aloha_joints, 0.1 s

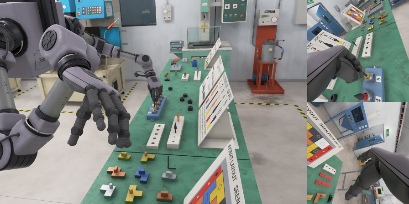R joints 25 32 122 -7 -104 -1, 483 -506 443, 2 -57 -82, 96 -23 19, 96, tips 15 -12 123, 26 105 124, 5 106 125, -16 106 122, -40 102 103. L joints -17 66 93 104 -54 -70, 371 497 120, 4 -4 -100, -57 82 -6, 6, tips 15 -35 124, 21 -56 126, 5 -54 125, -12 -43 56, -28 -40 51. Torso joints 613. Base. Camera 670 -857 666, -20 90 -38, 98 20 -6
[-0.290, 1.148, 1.624, 1.811, -0.943, -1.223, 0.06, 0.015, -0.035, 0.124, 0.021, -0.056, 0.126, 0.005, -0.054, 0.125, -0.012, -0.043, 0.056, -0.028, -0.040, 0.051, 0.439, 0.559, 2.129, -0.116, -1.811, -0.026, 1.00, 0.015, -0.012, 0.123, 0.026, 0.105, 0.124, 0.005, 0.106, 0.125, -0.016, 0.106, 0.122, -0.040, 0.102, 0.103, 0.613, 0.000, 0.000, 0.000]

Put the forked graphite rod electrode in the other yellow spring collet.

[-0.278, 1.124, 1.612, 1.790, -0.957, -1.228, 0.00, 0.016, -0.045, 0.121, 0.020, -0.047, 0.123, 0.005, -0.053, 0.125, -0.012, -0.043, 0.055, -0.028, -0.041, 0.051, 0.439, 0.560, 2.129, -0.115, -1.811, -0.026, 1.00, 0.015, -0.012, 0.123, 0.026, 0.105, 0.124, 0.005, 0.106, 0.125, -0.016, 0.106, 0.122, -0.040, 0.102, 0.103, 0.613, 0.000, 0.000, 0.000]
